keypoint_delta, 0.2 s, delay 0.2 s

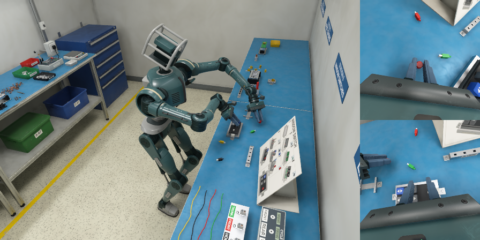R 307 1009 1332, 64 74 -20, -30 -1 -96, 31. L 475 1058 1411, 21 70 -68, -95 0 -30, 17. Base. Camera 1101, -4 59 81, 100 6 0

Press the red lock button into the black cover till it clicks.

R479491406500498525514499521 L430459470537500511503500505 B500500500
